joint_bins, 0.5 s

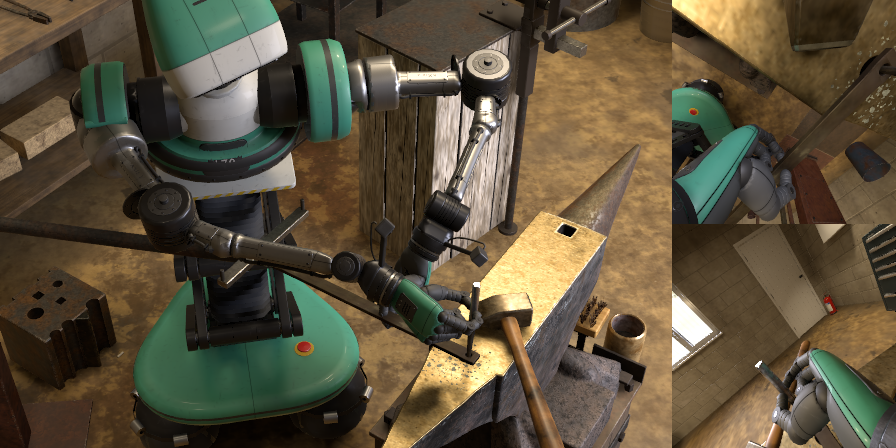R joints 99 -17 -84 47 -148 17 -56, 646 364 906, 1 96 -29, 100 0 3, 1, tips 18 34 106, 19 56 108, 6 45 62, -10 43 56, -22 41 51. L joints -21 94 29 120 113 -44 139, 528 224 799, 49 -85 -20, 11 -17 98, 0, tips 18 -34 107, 19 -54 108, 7 -45 63, -10 -43 56, -22 -42 51. Torso joints 104. Camera 1720 -30 2058, -75 12 -65, 17 99 -2

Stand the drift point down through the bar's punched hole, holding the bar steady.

122 126 129 124 121 125 129 1 128 128 128 128 128 128 128 128 128 128 128 128 128 128 128 128 128 128 128 128 128 128 0 128 128 128 128 128 128 128 128 128 128 128 128 128 128 128 128
